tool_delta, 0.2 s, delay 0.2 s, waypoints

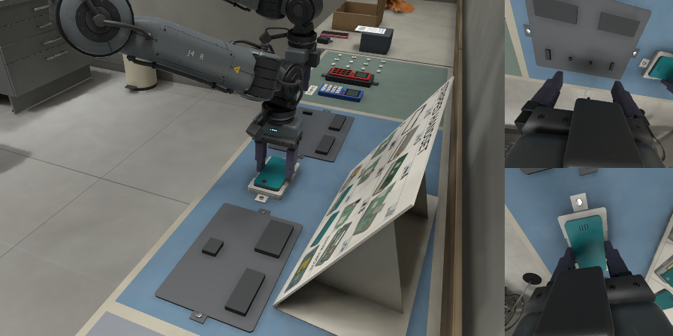R 60 508 756, 0 100 0, 92 0 -39, 57. L 121 428 980, 0 100 0, -39 0 -92, 94. Base. Camera 540, 1 56 83, 100 -2 0

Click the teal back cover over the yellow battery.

R500500502500500499509 L500501499500500500500 B500500500
